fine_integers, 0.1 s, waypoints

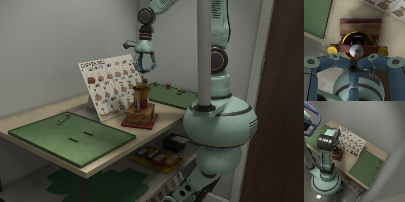R 258 155 249, -4 10 -99, -11 -99 -10, 16, tips 0 -17 132, 13 7 132, -14 7 132. Base. Camera -533 1267 563, 52 -79 -32, -82 -56 6
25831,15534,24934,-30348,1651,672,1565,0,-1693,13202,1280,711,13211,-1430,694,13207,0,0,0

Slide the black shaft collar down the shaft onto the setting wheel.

25793,15497,24462,-30480,1664,953,182,0,-1357,13040,536,399,12722,-744,418,12785,-7,-14,1
